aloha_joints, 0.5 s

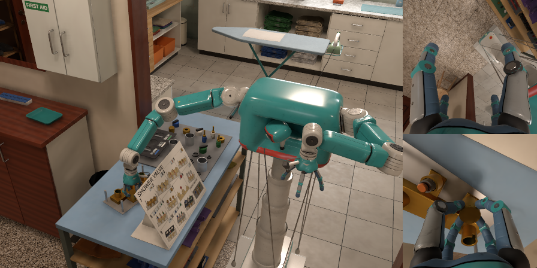R joints 34 73 -59 61 91 -61 16, 406 -622 56, 1 0 -100, 92 -40 1, 29, tips 0 -21 123, 21 0 123, 0 22 123, -22 0 123. L joints 88 49 -59 109 -78 102 -10, 397 140 391, 0 0 -100, 0 -100 0, 126, tips 0 73 123, 73 0 123, 0 -73 123, -73 0 123. Torso joints 560. Base. Camera 1588 227 1348, -77 -32 -55, -40 92 2
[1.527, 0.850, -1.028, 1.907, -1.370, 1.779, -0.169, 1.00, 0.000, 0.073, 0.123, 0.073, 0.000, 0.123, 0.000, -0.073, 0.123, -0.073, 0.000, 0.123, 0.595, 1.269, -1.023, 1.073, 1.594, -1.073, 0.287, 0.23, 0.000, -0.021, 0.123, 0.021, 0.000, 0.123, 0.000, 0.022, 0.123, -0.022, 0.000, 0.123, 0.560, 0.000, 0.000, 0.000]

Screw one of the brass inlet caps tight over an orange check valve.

[1.525, 0.852, -1.028, 1.910, -1.371, 1.778, -0.168, 1.00, 0.000, 0.073, 0.123, 0.073, 0.000, 0.123, 0.000, -0.073, 0.123, -0.073, 0.000, 0.123, 0.594, 1.273, -1.023, 1.069, 1.609, -1.069, 1.380, 0.11, 0.000, -0.003, 0.114, -0.004, 0.000, 0.109, 0.000, -0.002, 0.110, 0.004, 0.000, 0.109, 0.561, 0.000, 0.000, 0.000]
